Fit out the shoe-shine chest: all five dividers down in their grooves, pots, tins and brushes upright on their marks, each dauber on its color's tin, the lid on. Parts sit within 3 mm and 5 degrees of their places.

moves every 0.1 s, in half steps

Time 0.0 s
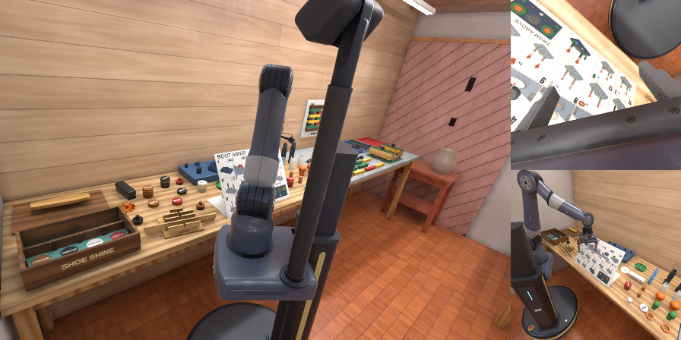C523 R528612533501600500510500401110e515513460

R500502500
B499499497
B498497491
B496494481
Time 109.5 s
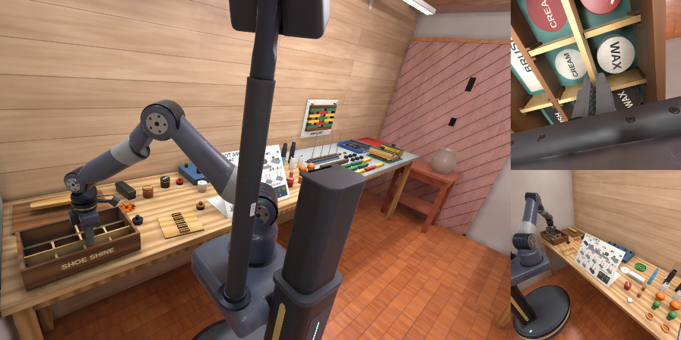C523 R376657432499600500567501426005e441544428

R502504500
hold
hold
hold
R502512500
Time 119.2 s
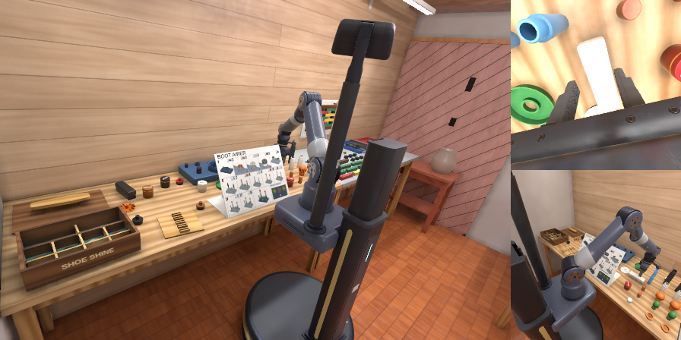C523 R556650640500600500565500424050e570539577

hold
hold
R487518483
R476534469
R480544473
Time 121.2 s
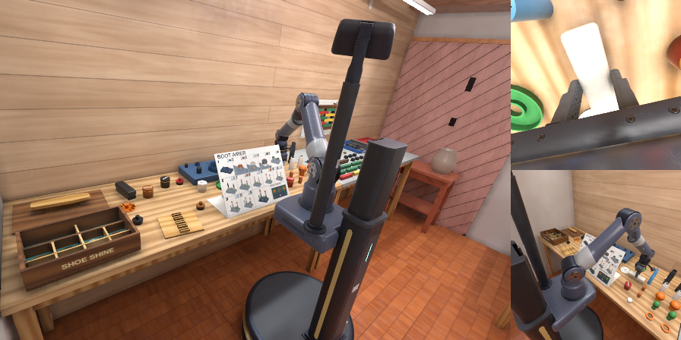C523 R552657636500600500564500424041e567541578

R500424500
R496406498
R477406485502498500500
R456420469502498502500
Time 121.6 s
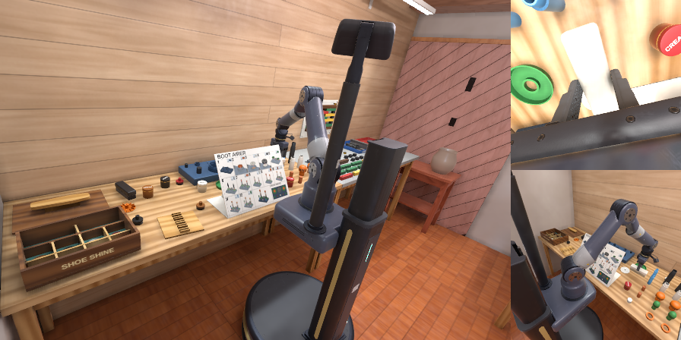C523 R550640635500600500565501424041e569532569

R432448456502500502500
R421476447
R411490441502500502500
R411498441
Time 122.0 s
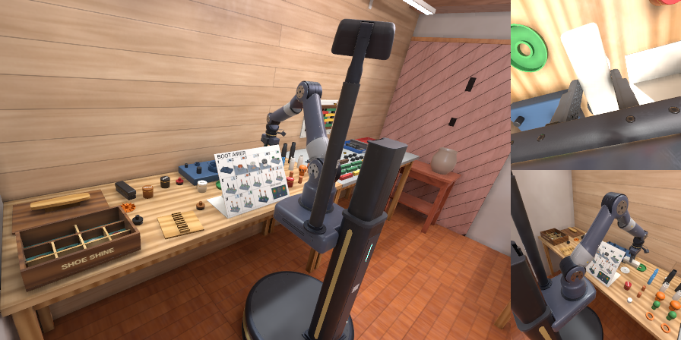C523 R531632623498600502565503424041e563526560

R411500439502498502500
R411502441
R411500441502500504500
R409500441
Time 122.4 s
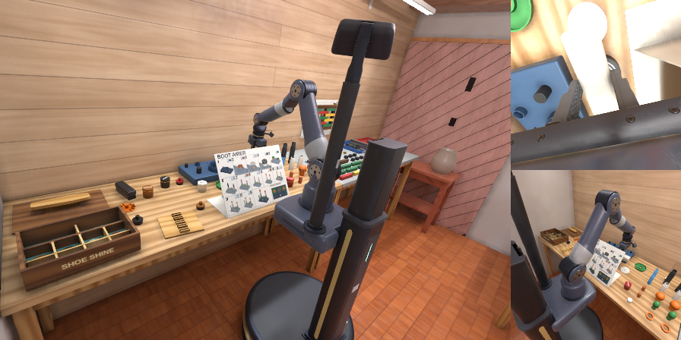C523 R512632610497600504565505424041e555525553

R411500441
R411500441502498502500
R413500441
R417500443
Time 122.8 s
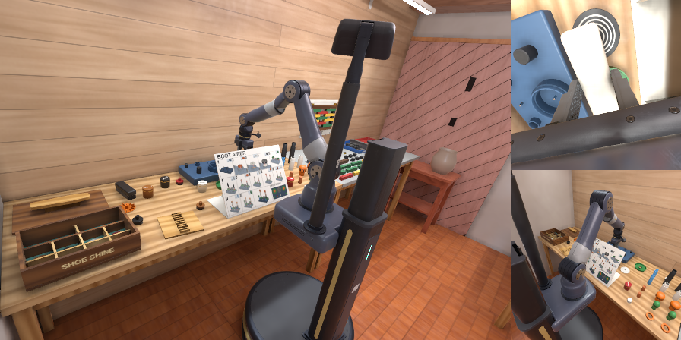C523 R493632598496600505566506425041e547526548

R435502454500500502500
R454500467
R475500485
hold
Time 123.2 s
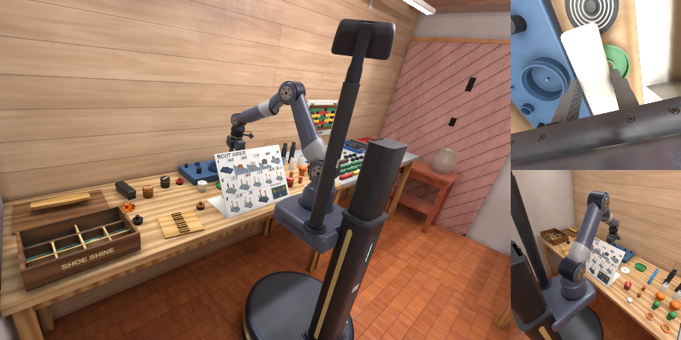C523 R484632592495600505566507425041e542528545

R502502500
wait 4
R502502500
hold
hold
R502500500
hold
B500502500
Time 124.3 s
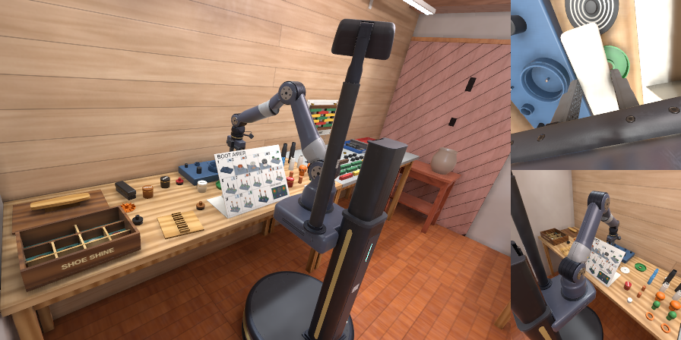C523 R484632592495600505566507425041e542528545

B501508500
B503517500
B504527501
B505536501
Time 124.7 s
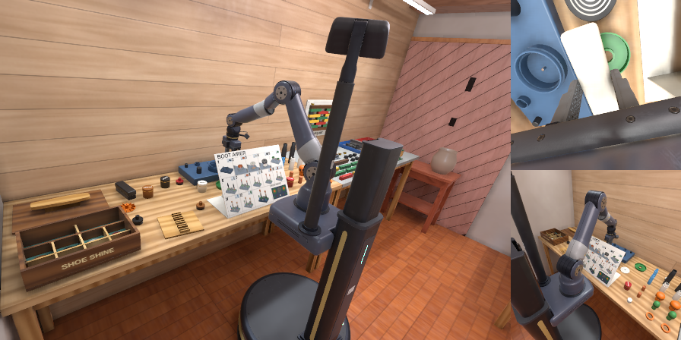C523 R478632589495600505566507425041e536528542

B506543501
B507550501
B508557501
B508560501
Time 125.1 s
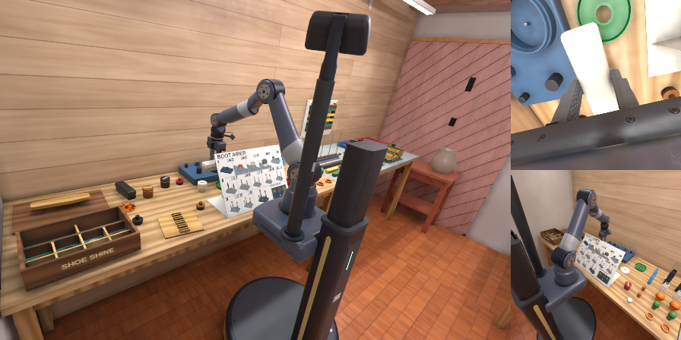C523 R456632576495600505566507425041e517528531

B509564501
B509567501
B509570501
B509570502
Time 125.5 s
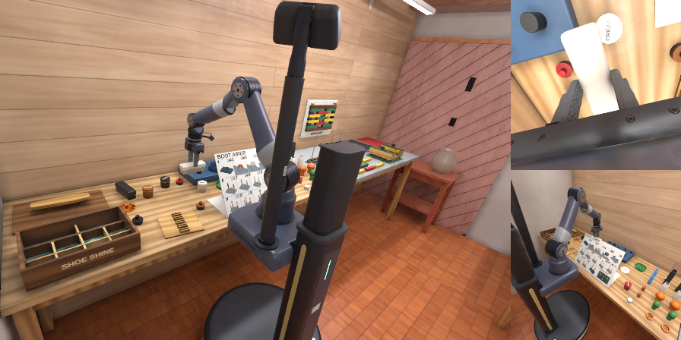C523 R431632561495600505566507425041e492528516

B510569502
B509566501
B508561501
B508557501
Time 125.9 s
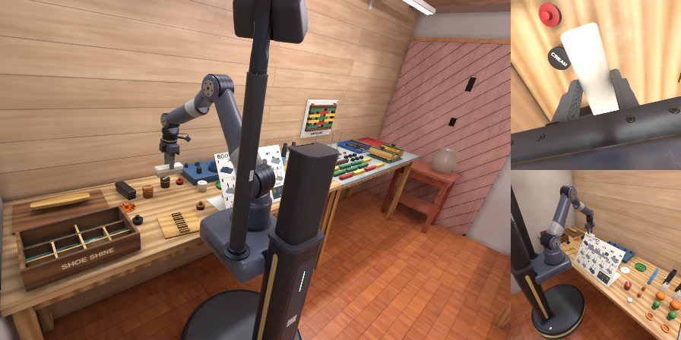C523 R408632547495600505566507426041e467528501

B507551501
B507546501
B505537501
B504529501
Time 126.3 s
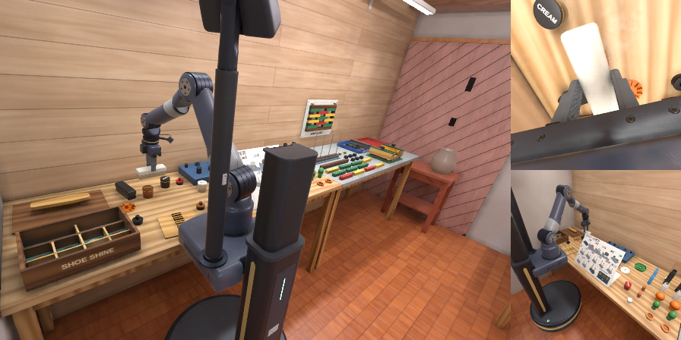C523 R389632536495600505567507426041e449528490

R502500500500500502500 B503520500
B502511500
hold
R504500500
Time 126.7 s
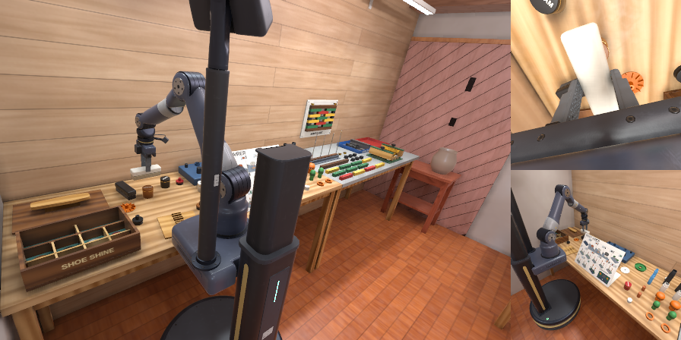C523 R386632534495600505567507426041e444528487

hold
hold
hold
R497502476
R491502451
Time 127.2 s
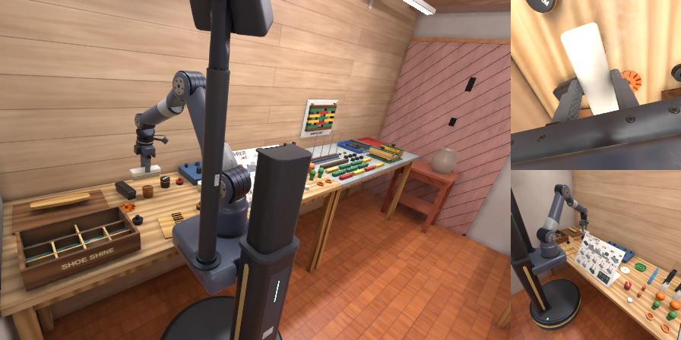C523 R385632530495600505567507426041e445527487

R486502425502500502500
R483504411
R484504401502500502500
R482504401502500502500
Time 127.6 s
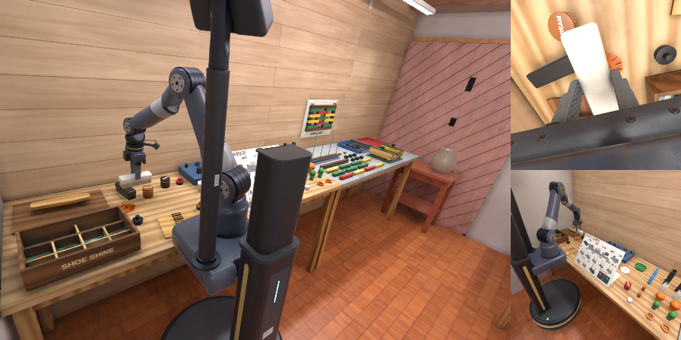C523 R382633514493600507566509426041e444524478

R482504401
R482506401500500502500
R484506401502500502500
R484504401502500502500
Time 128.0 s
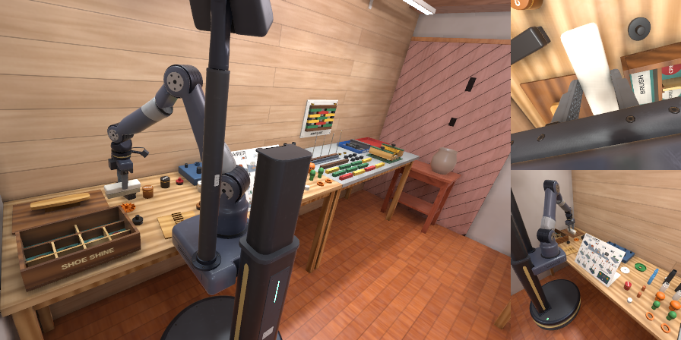C523 R377634490492599509566512426041e444522468

R482504401
R482504403500498502500
R482506403502498502500
R483504407502500502500
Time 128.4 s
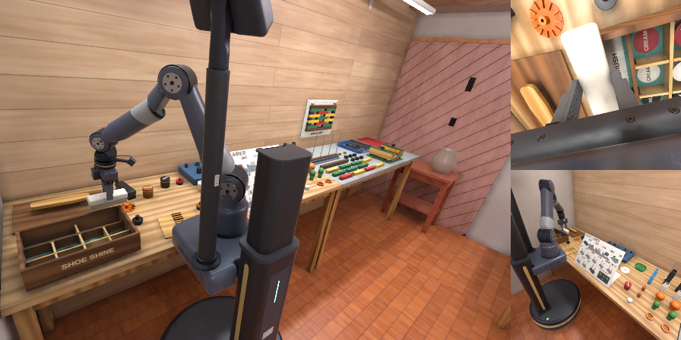C523 R372634469490599510566514427041e442522458

R488504427
R491502447500500502500
R496502474
hold
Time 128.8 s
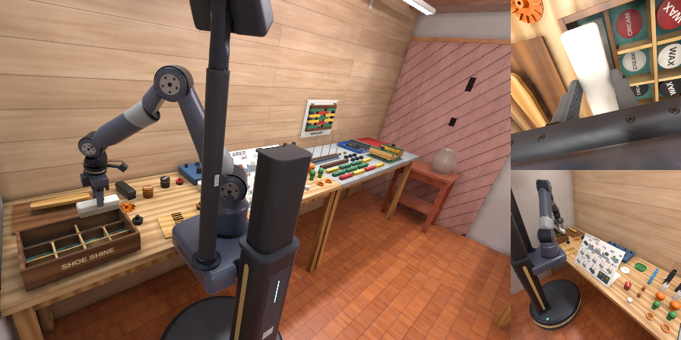C523 R370635459489599510566515427041e441522453

hold
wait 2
R500520500
R500540500
R500556500
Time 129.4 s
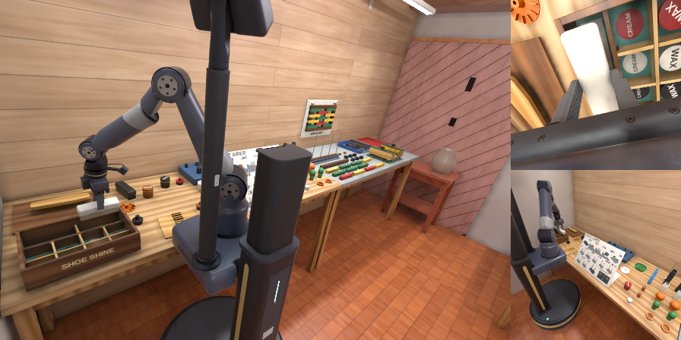C523 R370639459490599510566514427041e438524453

R500558502
R502562502
R502556500
R502544500
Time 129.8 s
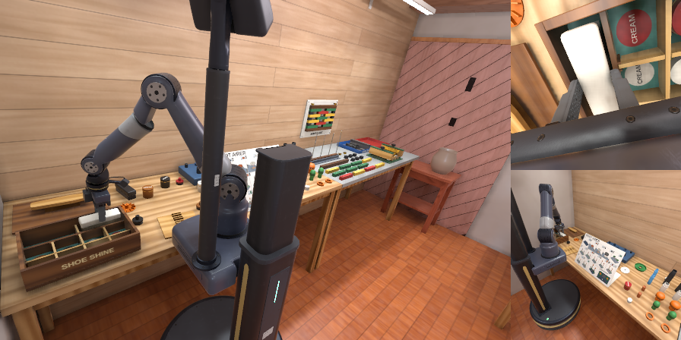C523 R370650459490599510566514426041e431529453

R502528500
R500516500
R500508500
hold
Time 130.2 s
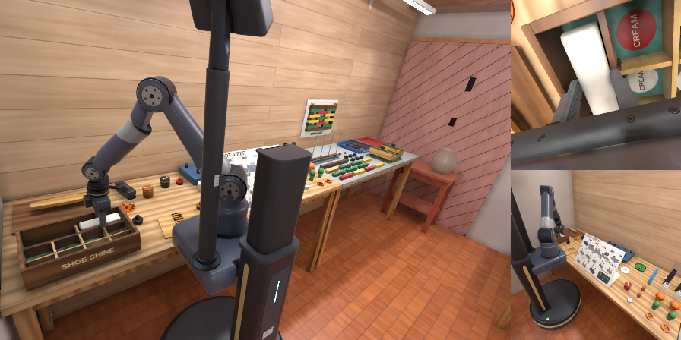C523 R370656459489599510566514427041e428532453

hold
R502500500500502500510
R502502500500502500504
R502502500500500500500
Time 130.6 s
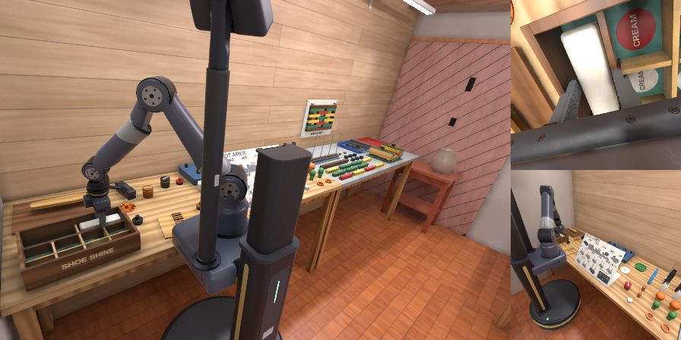C523 R370656459489599510566515426045e428532453

hold
hold
R500500502508500506500
R500498502513500511500
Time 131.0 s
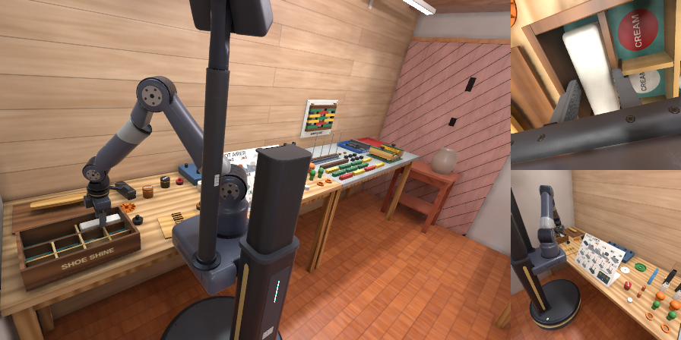C523 R370656459487598514565519427045e428531453

R502498498511500511500
R502500500506500506500
hold
hold
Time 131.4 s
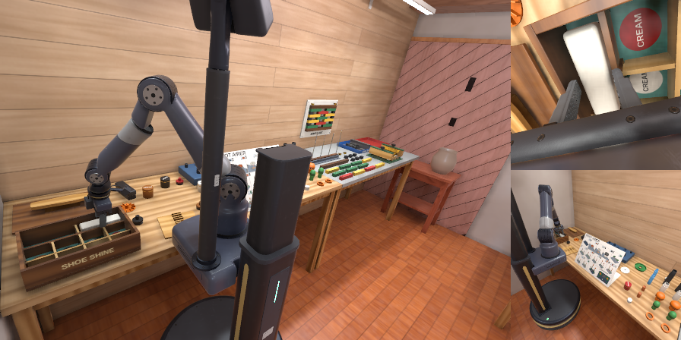C523 R370655459483597517565524428045e429531451

R502500500500500500486
hold
hold
R500502500
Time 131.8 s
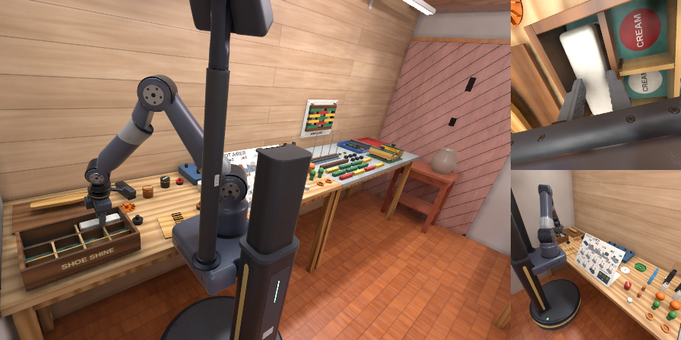C523 R370655459483597517565524428031e430530451

R500498500
R500482500
R502460502500502500519
R502442508500508500500
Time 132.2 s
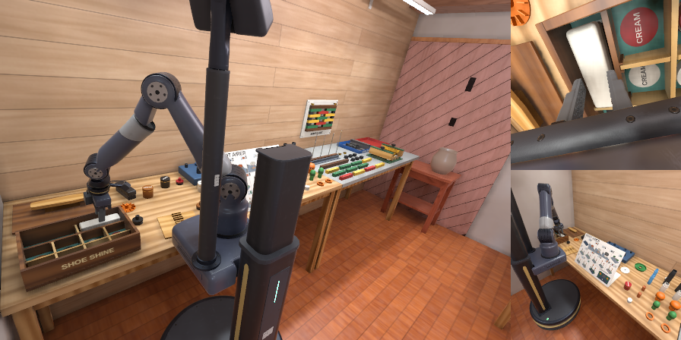C523 R370649459483597518564524427036e432528451

R499434518498514500500
R498450540496524498500
R496472562494532496500
R496490574494536496500
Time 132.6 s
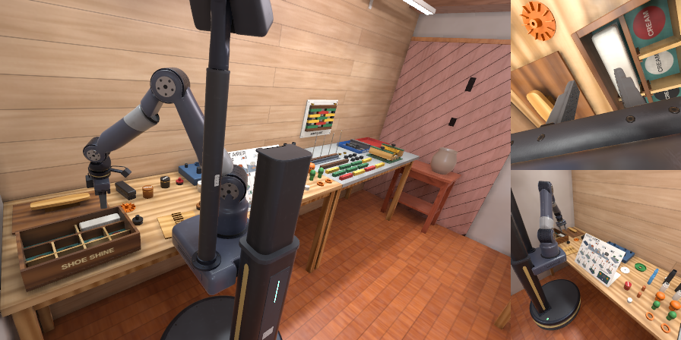C523 R370639469488598517549521415050e437524455

R494496574494538496500
R494500574496538498500
R494502574496536498500
R494502572494536498500
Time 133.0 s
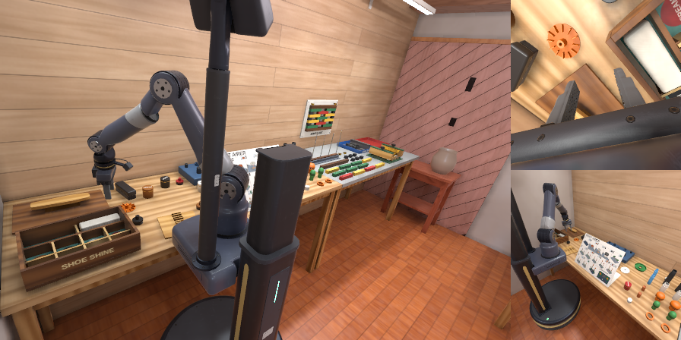C523 R368639483494599516527517405050e435527463

R494502574494538500500
R494502572494536500500
R494502574494536500500
R494502574494536500500
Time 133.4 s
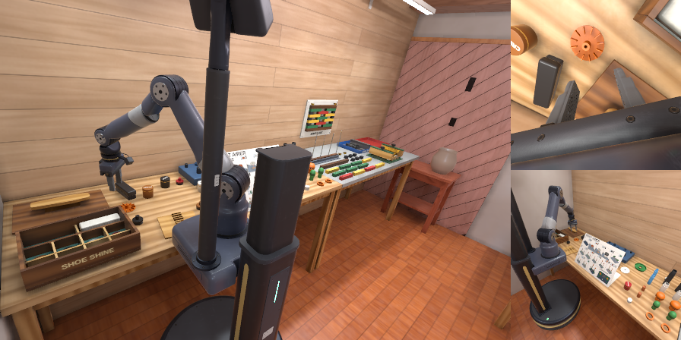C523 R367639501499599511497511401050e432531471

R494502572494536500500
R494502572494536502500
R492502572494536502500
R492506572494538502500
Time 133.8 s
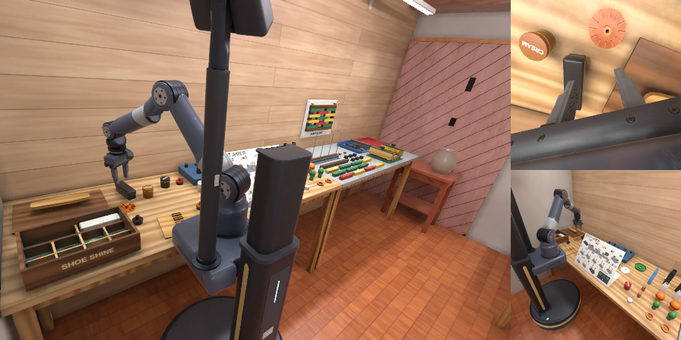C523 R365639517501600506469506405050e429536481

R492514570494536502500
R494524566496536502500
R495536558496536504500
R496546540496532504500
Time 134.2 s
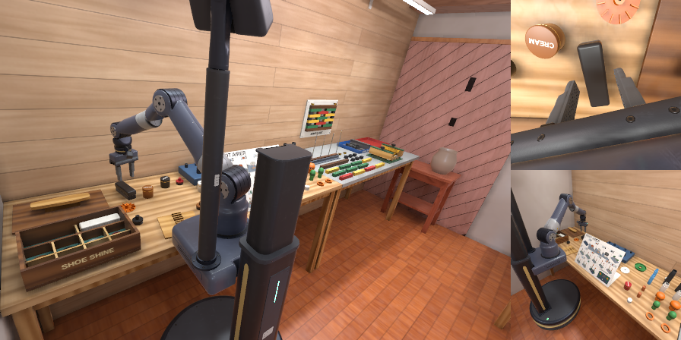C523 R364645530500600502445502417050e426544490

R497544520496526504500
R500528508498514502500
R500510502
hold
hold
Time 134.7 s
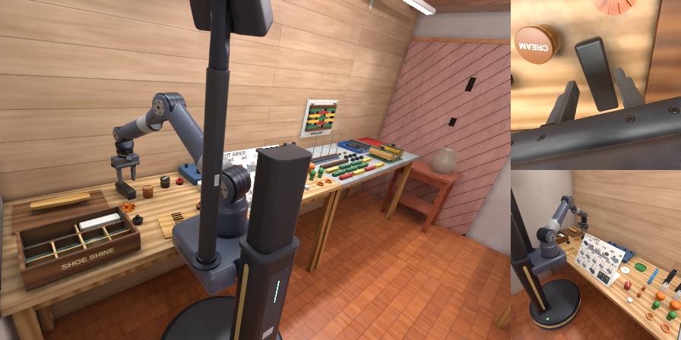C523 R363650531500600500438500422050e425548493

R485518509500502500500
R471536518
R477546515
R494540506
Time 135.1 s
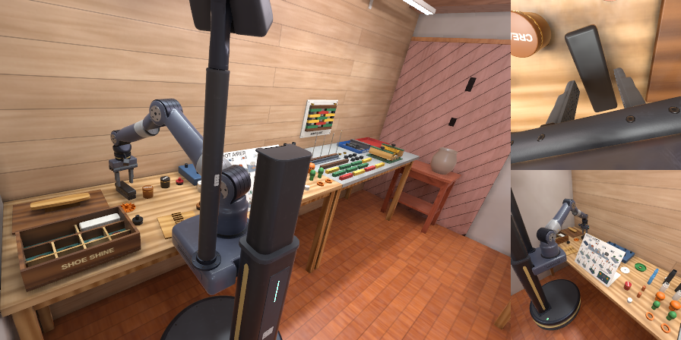C523 R359656534500600500437500422050e421555495

R502526500
R502514500
hold
hold
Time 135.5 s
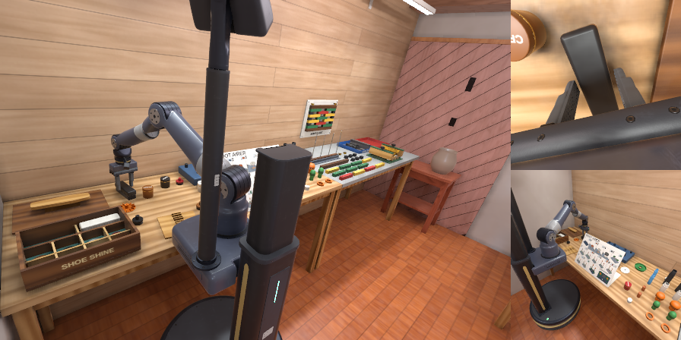C523 R359660534500600500437500422050e420557496

R500500500502500500484
hold
R502500498500500500500
hold
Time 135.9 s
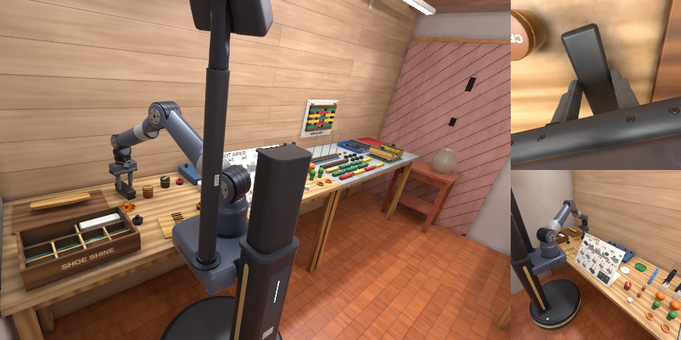C523 R359660534500600501437501422042e420557496

hold
R500500500500500500492
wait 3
R502476500
R502448500
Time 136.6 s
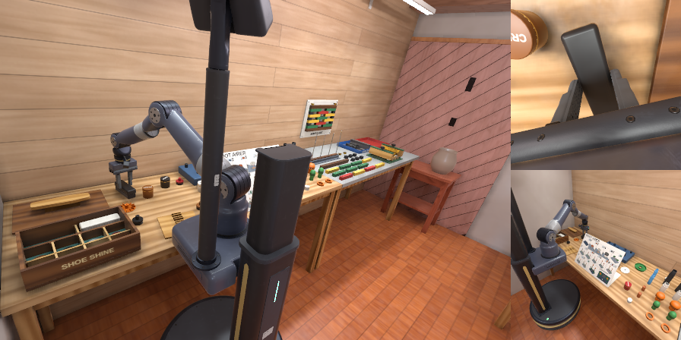C523 R359656534500600501437500422041e420556495

R502418498500496500500
R500402492500490500500
R496406470502478498500
R493428444502466498500
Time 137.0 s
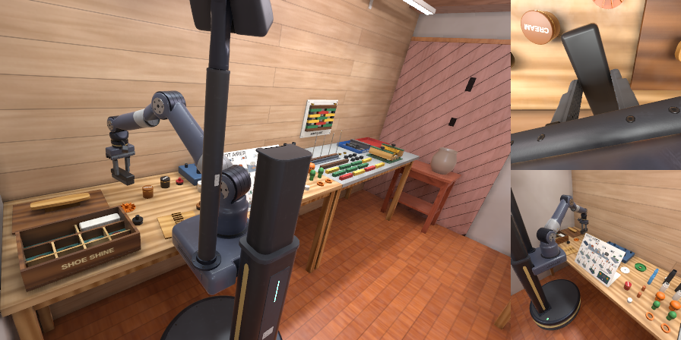C523 R359637530500600502447502415041e425546491

R489454419504462498500
R487480409504462498500
R486496401504462498500
R488502401502464498500
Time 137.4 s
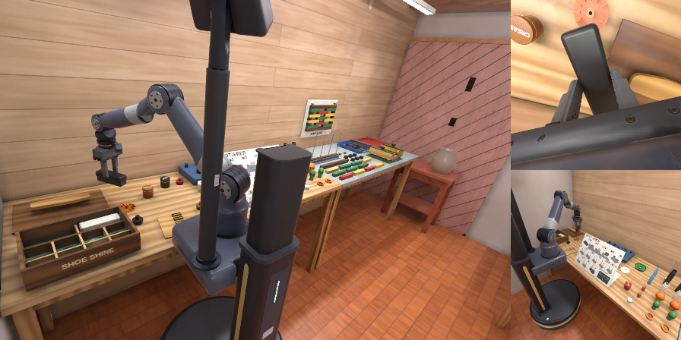C523 R355633510501600505473505404041e426539480

R486504399502462500500
R486504401504462500500
R486504401504462500500
R486504399502462500500
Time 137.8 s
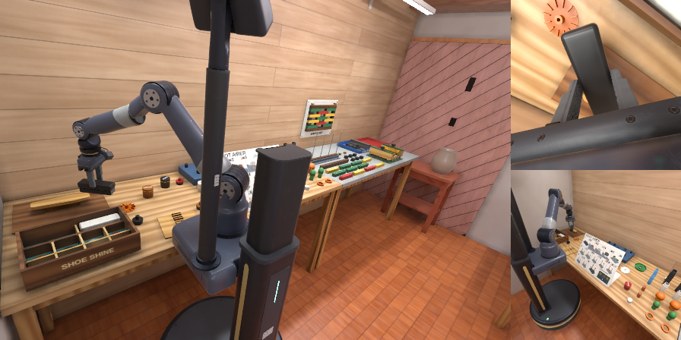C523 R352634488499600508502508400041e425536469

R486502401502462500500
R484502399504462500500
R486504401504464500500
R486504399502462502500
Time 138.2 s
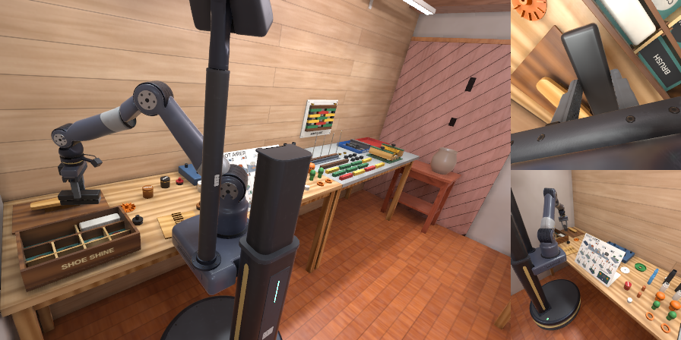C523 R348634466497599510530510405041e424536458

R486504399502462502500
R486504401504462502500
R484504401504462502500
R484502403502464502500
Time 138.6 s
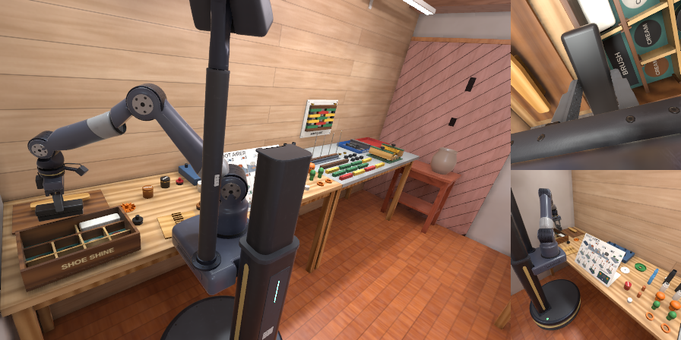C523 R344635444492599511555514418041e423537447

R487502417502470502500
R491502441500478502500
R496502468500488502500
hold
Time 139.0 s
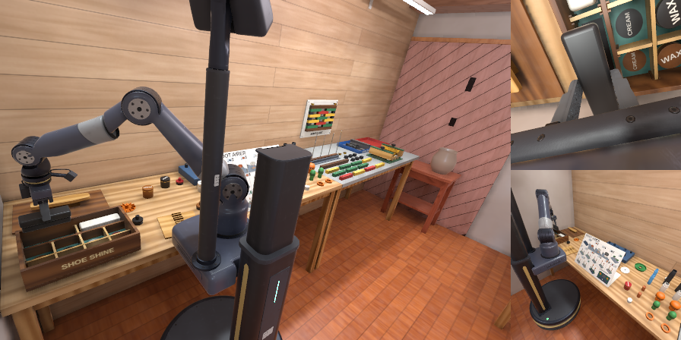C523 R342635433490599511566515426041e422539441

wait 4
R502500502
hold
R502500502
hold
hold
R500518502
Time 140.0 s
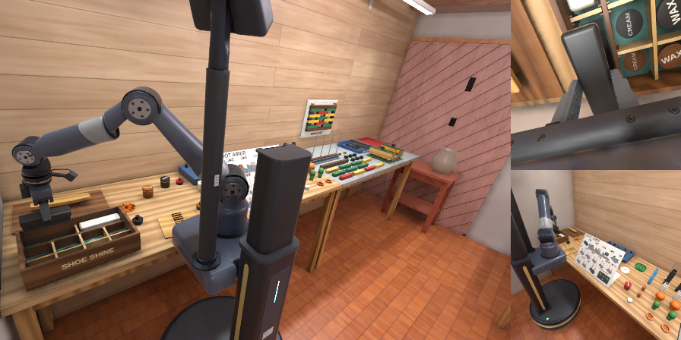C523 R342635434490599511566515426041e422539441

R500540502
R502556502
R502558500
R502560500
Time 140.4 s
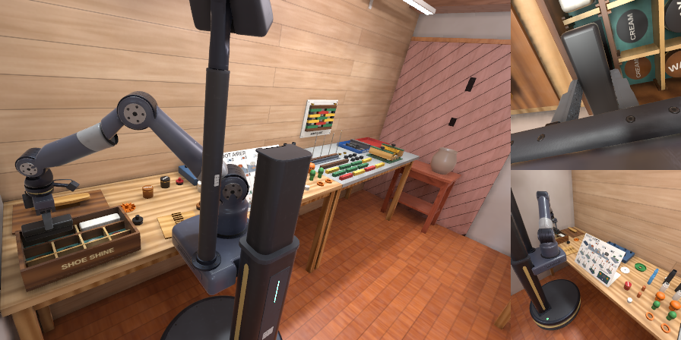C523 R342644434490599511566515426041e418543440

R500554500
R500544502
R502528502
R502514500
